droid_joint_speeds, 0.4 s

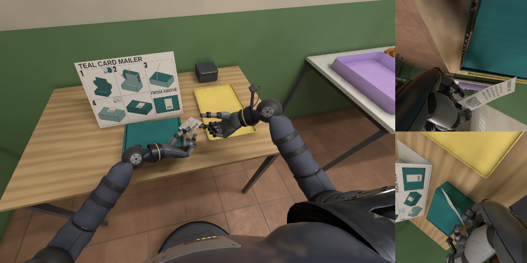R joints 7 32 -4 117 75 -76 122, 479 -131 966, 24 97 3, 21 -2 -98, 47, tips 15 4 124, 15 89 125, 6 43 74, -10 40 66, -21 39 60. L joints 17 21 -43 105 74 -42 172, 476 -84 912, 59 -78 20, 41 50 76, 12, tips 15 -27 125, 15 -66 126, 6 -44 74, -10 -40 66, -22 -39 60. Torso joints 711. Base. Head -15 54. Camera 121 -18 1413, 57 -15 -81, -25 -97 0

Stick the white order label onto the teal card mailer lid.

[0.00, 0.00, 0.00, 0.00, 0.00, 0.00, 0.00, 0.51, 0.000, 0.000, 0.000, 0.000, 0.000, 0.000, 0.000, 0.000, 0.000, 0.000, 0.000, 0.000, 0.000, 0.000, 0.000, 0.01, -0.01, 0.00, -0.01, 0.00, 0.00, 0.00, 0.93, -0.001, -0.016, -0.001, 0.001, 0.016, 0.000, 0.000, 0.000, 0.000, 0.000, 0.000, 0.000, 0.000, 0.000, 0.000, 0.000, 0.000, 0.000, 0.000, 0.00, 0.00]
